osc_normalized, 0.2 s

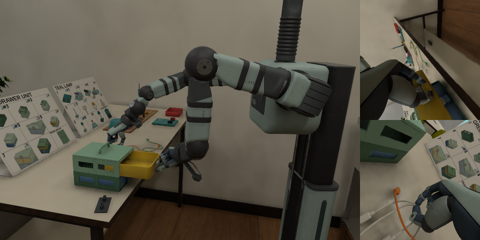R 664 -224 854, 0 0 -100, 98 18 0, 0, tips 15 31 91, 17 43 92, 5 37 54, -8 35 48. L 469 26 882, 78 -13 -61, 18 98 1, 8, tips 13 -23 104, 13 -51 106, 6 -37 56, -9 -35 50. Base. Camera 459 954 1323, -6 -96 -27, -100 5 4

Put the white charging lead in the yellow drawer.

[-0.014, -0.001, 0.123, 0.000, 0.000, 0.000, 0.99, 0.000, 0.000, 0.000, 0.000, 0.000, 0.000, 0.000, 0.000, 0.000, 0.000, 0.000, 0.000, 0.000, 0.000, 0.000, 0.000, 0.000, 0.000, 1.00, 0.000, 0.000, 0.000, 0.000, 0.000, 0.000, 0.000, 0.000, 0.000, 0.000, 0.000, 0.000, 0.000, 0.000, 0.000]
